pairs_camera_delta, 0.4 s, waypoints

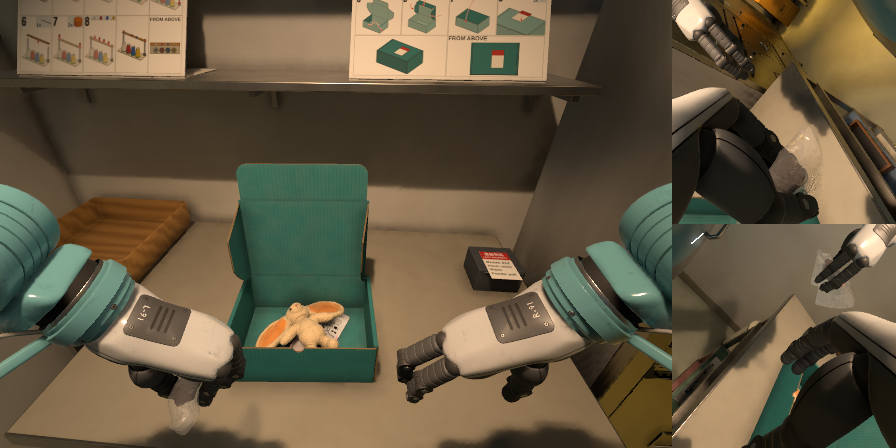R 128 167 320, 0 75 67, -100 -2 3, 83, tips 15 -2 125, 21 96 125, 4 96 125. L -126 170 321, -1 75 67, -100 2 -3, 9, tips 15 -18 124, 21 -41 122, 5 -44 125. Base. Head 0 32. Camera 616, 0 -85 -52

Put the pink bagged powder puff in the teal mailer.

R: position x=+1 y=+0 z=+0 rotation rx=+0.0 ry=+0.0 rz=+0.1 thumb thumb_x=+0 thumb_y=+0 thumb_z=+0 index index_x=+0 index_y=+1 index_z=+0 middle middle_x=+0 middle_y=+1 middle_z=-1 | L: position x=+1 y=+0 z=+0 rotation rx=+0.0 ry=+0.0 rz=+0.1 grip=-9 thumb thumb_x=+1 thumb_y=-7 thumb_z=-1 index index_x=-1 index_y=+1 index_z=+0 middle middle_x=+0 middle_y=+1 middle_z=-1 | base forward=+2 left=+44 turn_left=+0.1 | head pan=-0.1 tilt=+0.0
